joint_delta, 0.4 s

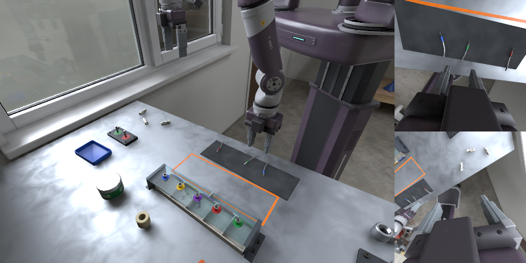R joints -6 23 27 92 0 38 -11, 463 -145 292, 1 0 -100, 29 -96 0, 94. L joints -15 44 58 96 1 -18 49, 262 136 41, 0 0 -100, 58 -82 0, 47. Torso joints 861. Camera 568 603 484, -18 -79 -58, -97 25 -4

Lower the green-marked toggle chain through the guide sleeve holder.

R500500500499500501500500 L503515502487497497499472
